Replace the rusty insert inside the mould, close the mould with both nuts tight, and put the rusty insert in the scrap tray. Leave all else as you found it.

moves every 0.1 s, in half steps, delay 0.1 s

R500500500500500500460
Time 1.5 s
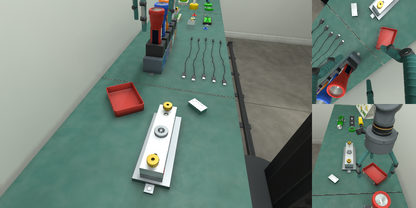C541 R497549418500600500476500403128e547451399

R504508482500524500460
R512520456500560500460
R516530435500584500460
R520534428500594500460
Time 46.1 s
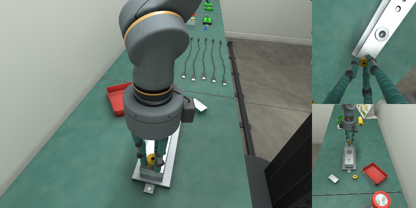C541 R501592309500600500532500595028e536476330

hold
hold
R500500500500500500500
hold
hold
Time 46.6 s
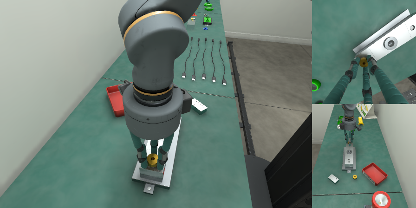C541 R501592309500600500512500599028e536476330

R500500500500546500510
R500500500500592500500
R500500500500610500500
R500500500500610500500
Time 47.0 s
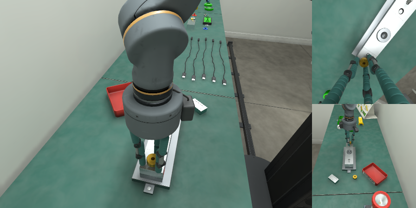C541 R501592309501600500562500579038e535475330

R500498500503608501500
R500498500503610501500
R500500500500610500500
R500500500500610500500
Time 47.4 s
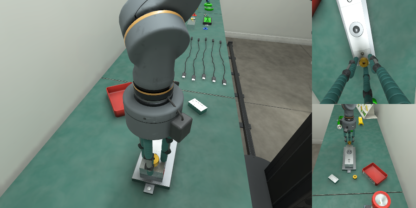C541 R501592309500600500600500509038e535475329

R500500500500610500500
R500500500500608500500
R500500500502608499500
R500500500502610499500
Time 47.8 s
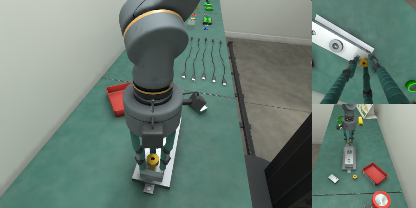C541 R501592310501600500574500433038e535474328

R500500500501610502500
R500500500501610502500
R500500500500608500500
R500500500502610499500
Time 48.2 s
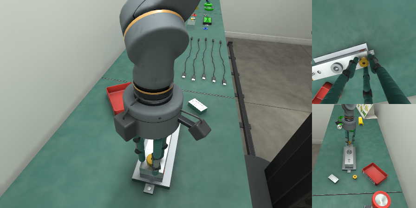C541 R501592309500600500501500400038e535473327

R500500500502610499500
R499500498501610502500
R500500500501610502500e502496487
R500500500500608500500
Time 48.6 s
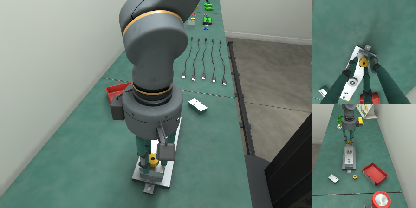C541 R501592310500600500427500431038e535473325

R501500497502608499500
R500500500502610499500
R500500500503610501500
R500500500501610502500
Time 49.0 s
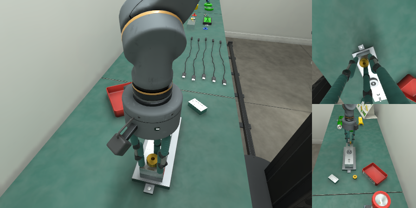C541 R501592310501600500400501507038e535473323

R499500498501608502500
R500500500502604499482
R500500500502570499500
hold
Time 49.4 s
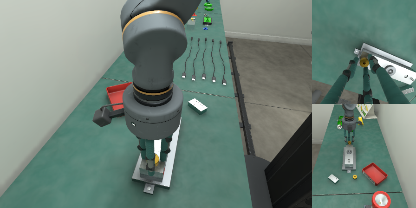C541 R501592309500600500428500569031e536473322

R500500500500466500500
R499500498498414501500
R499500498498392501500
R499500498500388500500
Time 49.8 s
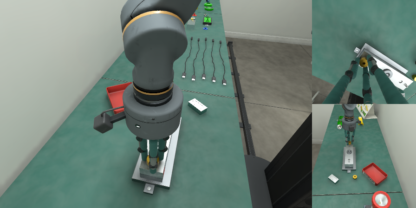C541 R501592310500600500404500528028e536473323

R499500498500388500500
R499500498497388499500
R499500498497390499500
R499500498497390499500
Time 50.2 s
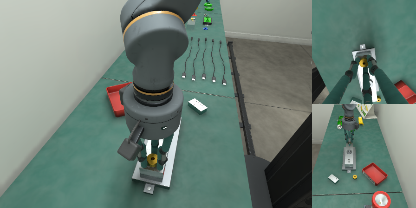C541 R501592310500600500415500448028e535473324

R499500498497388499500
R499500498497388499500
R499500498497390499500
R499500498499390498500
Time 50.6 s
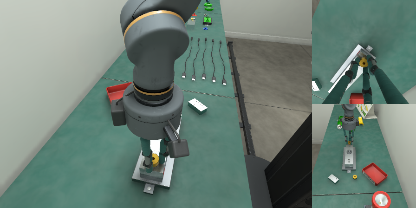C541 R501592310500600500481500402028e535473326

R499500498499388498500
R499500498497388499500
R499500498497388499500
R499500498499390498500
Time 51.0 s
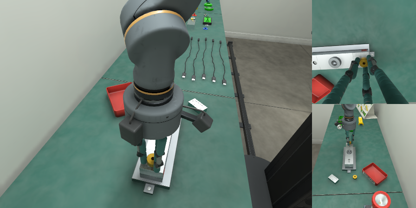C541 R501592309500600500560500420028e535473327

R499500498500390500500
R499500498499388498500
R499500498499388498500
R499500498498388501500
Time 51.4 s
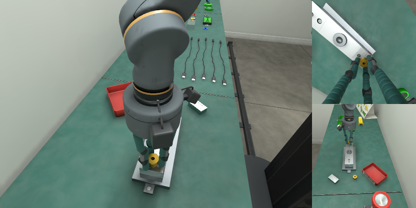C541 R501592309500600500600500491028e535474328

R499500498498390501500
R499500498499388498500
R499500498499388498500
R499500498497388499500
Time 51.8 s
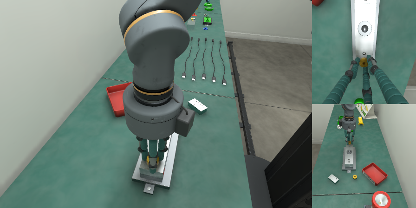C541 R501592309500600501573499568028e535475329

R500500500497390499500
R500500500497404499510
R499500498500480500500
R500500500500564500500
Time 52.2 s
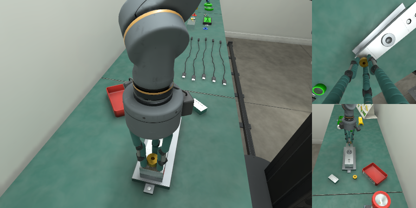C541 R501592309500600500527500596035e536475330

R500500500500602500500
R501500502500610500500
R500500500500610500500
R500500500500612500500
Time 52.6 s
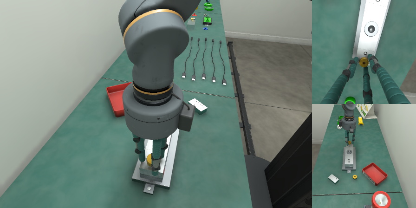C541 R501592309500600500588500548038e535475329

R500500500502610499500
R500500500502610499500
R500500500501610502500
R500500500501610502500
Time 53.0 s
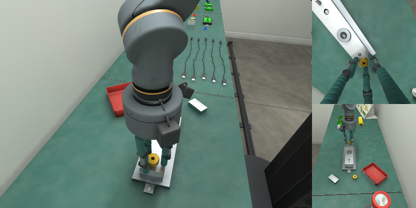C541 R501592309500600500595500468038e535474328

R501500502500608500500
R500500500500610500500
R500500500502610499500
R502500499502610499500
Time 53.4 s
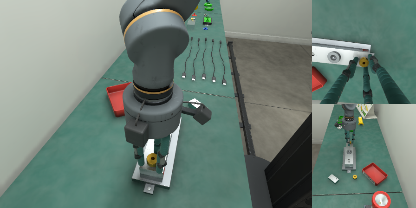C541 R501592309500600500541500409038e535473327

R500500500500610500500
R500500500501610502500
R500500500500608500500
R500500500500610500500
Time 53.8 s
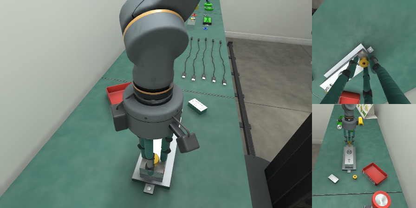C541 R501592309500600500461500408038e535473326

R498500501502610499500
R500500500503610501500
R499500498503608501500
R499500498501610502500
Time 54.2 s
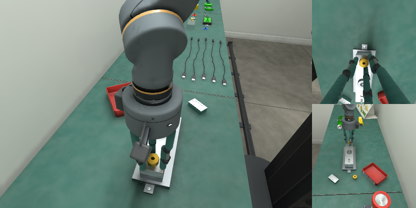C541 R501592309500600500406500466038e535473325

R500500500500610500500
R500500500500602500482
R500500500502570499500
R500500500502534499500
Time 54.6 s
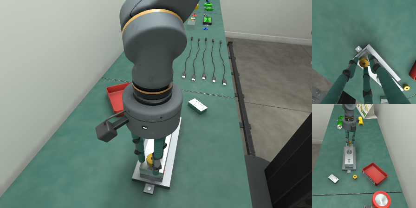C541 R501592309501600500406501534033e535473324

R500500500500512500500
hold
hold
hold
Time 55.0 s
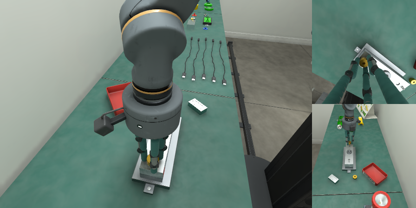C541 R501592310501600500408501540028e535473324

hold
R499500498500454500500
R499498498500408500500
R499498498498390501500
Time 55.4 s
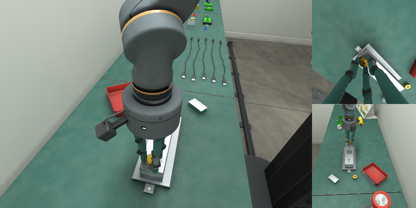C541 R501592310501600500400501507028e535473324

R499498498498388501500
R499498498498388501500
R499500498497388499500
R500500500497390499500
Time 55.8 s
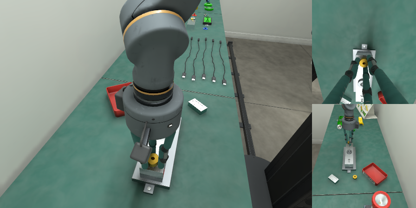C541 R501592310500600501428501431028e535473325

R500500500497390499500
R500500500497390499500
R500498500497388499500
R500498500499388498500
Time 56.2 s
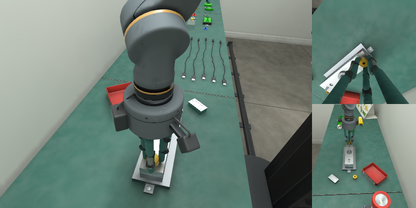C541 R501592309500600500502500400028e535473327

R500498500499388498500
R500498500499388498500
R500500500499390498500
R500500500499390498500
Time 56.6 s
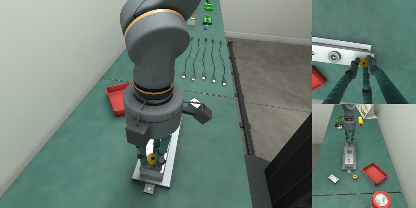C541 R501592309500600500576500435028e535474328

R500500500499390498500
R500500500500388500500
R500500500500388500500
R500500500499388498500
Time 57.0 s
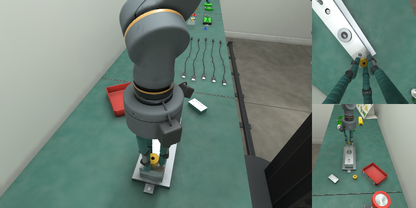C541 R501592309500600500599500512028e535474329

R500500500499390498500
R500500500500388500500
R500500500498388501500
R500500500497388499500
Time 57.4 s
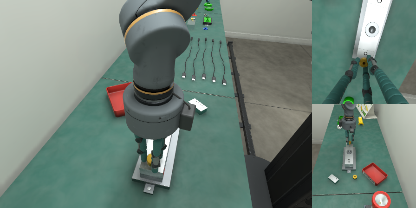C541 R501592309500600500558500581028e536475330

R500500500499404498510
R500500500500480500500
R500500500500564500500
R500500500500602500500
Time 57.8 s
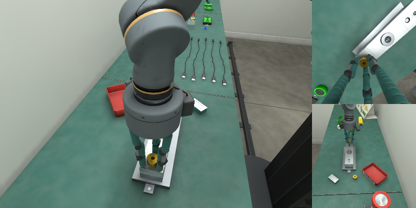C541 R501592309500600500543500590038e536475330

R500500500500610500500
R500500500500610500500
R500500500500610500500
R500500500500610500500
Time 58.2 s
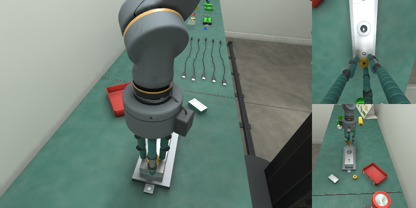C541 R501592309500600500596500529038e535475330

R500500500502610499500
R500498500502610499500
R500500500501610502500
R500500500501610502500
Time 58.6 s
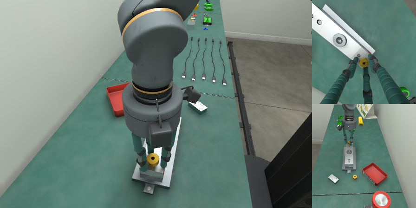C541 R501591309500600500586500449038e535474328

R502500499500610500500
R500500500500610500500
R500500500502608499500
R500500500502608499500
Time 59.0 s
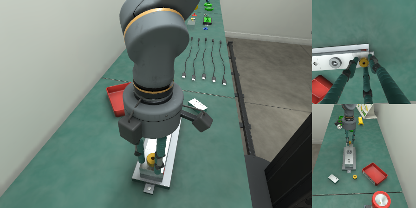C541 R501591309500600500522500402038e535473327

R500500500500610500500
R500500500501610502500
R500500500501610502500
R499500498500610500500
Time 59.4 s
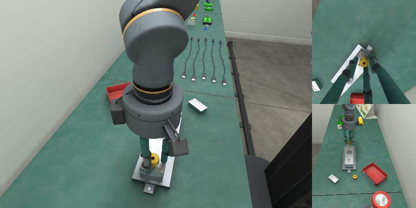C541 R501592310500600500443500418038e535473326

R500500500502608499500
R500500500502610499500
R500500500501610502500
R500500500501610502500
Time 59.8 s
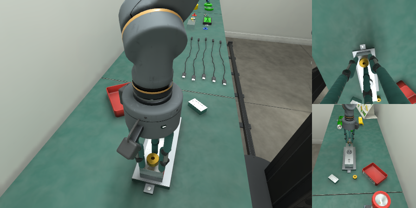C541 R501592309500600500401500486038e535472325

R500500500502610499500
R500500500502608499500e506502485
R500500500500602500482
R501500497501570502500
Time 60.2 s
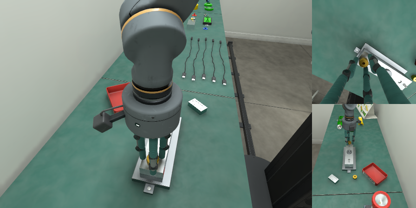C541 R501592309500600499421501562038e536472323

hold
R499498503500466500500
R500498500500414500500
R500498500500392500500
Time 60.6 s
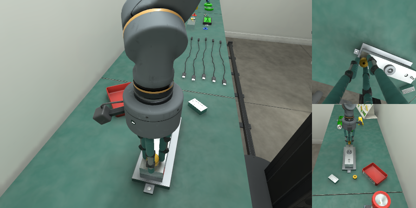C541 R501592310500600500412500547028e536472323

R500498500500388500500
R500498500500388500500
R500498500499388498500
R500498500499388498500
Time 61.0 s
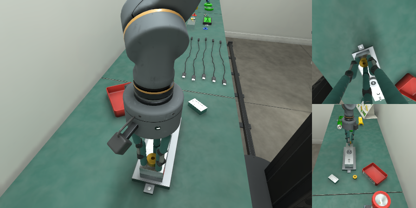C541 R501592310500600500406500466028e535472324

R500498500500388500500
R500496500498388501500
R500496500497390499500
R500496500499390498500
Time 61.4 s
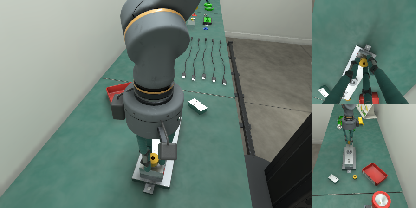C541 R501591310500600500462500408028e535472325

R500496500499388498500
R500496500499388498500
R500496500499388498500
R500496500497390499500
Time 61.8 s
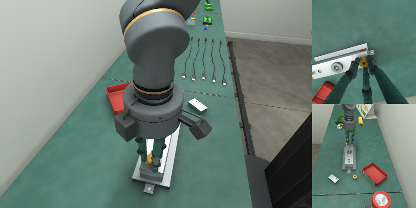C541 R501591310500600500543500410028e535473327

R500496500497390499500
R500496500500390500500
R500496500500388500500
R500496500499388498500
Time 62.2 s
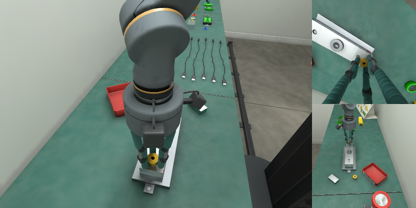C541 R501591310500600500596500470028e535473328

R500494500500388500500
R500494500498388501500
R500494500497390499500
R500494500500388500500
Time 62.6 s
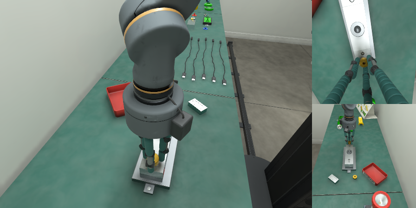C541 R501591309500600500586500551028e535474329

R500494500500388500500
R500494500498388501500
R500494500498392501500
R500496500499410498500
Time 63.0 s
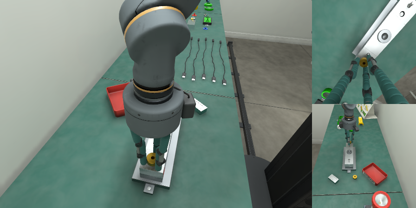C541 R501590309500600500521501598028e536474331

R500502500501430497500
R500502500500460500500
hold
hold
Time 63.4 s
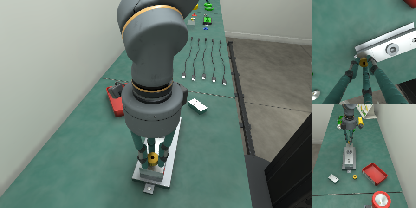C541 R501591309500600500488500599028e536475331

R500482500
R497470503500502500500
R479476518500512500500
R457494534500524500500
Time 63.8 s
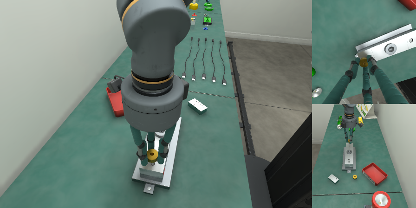C541 R499586311500600500492500600028e536472332

R435518546500536500500
R425540553500542500500
R428562550500546500500
R442574541501544502500
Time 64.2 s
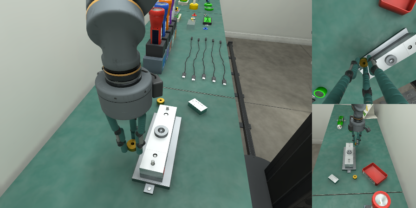C541 R484594321502600500522500598028e528486339

R462574526501534504500
R481566511501524504500
R492544503501512502500
R498524501
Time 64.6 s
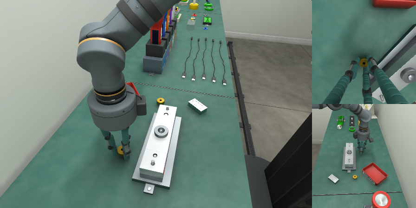C541 R479608325501600500540499592028e526502340

R499510498
hold
hold
R500504500500500500510
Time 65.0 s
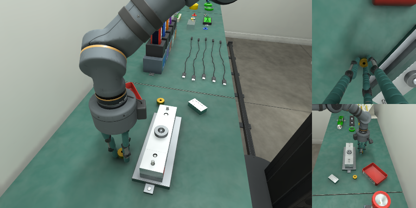C541 R479609325500600500540500592028e526503340

hold
hold
hold
hold
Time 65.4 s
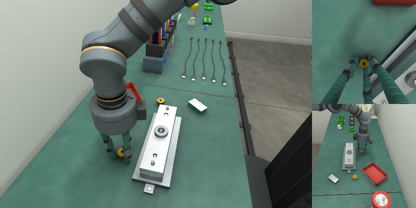C541 R479609325500600500540500592038e526503340

hold
R499474498500500500516
R502448499500502500500
R516428505500518500500
R534422512500538500500
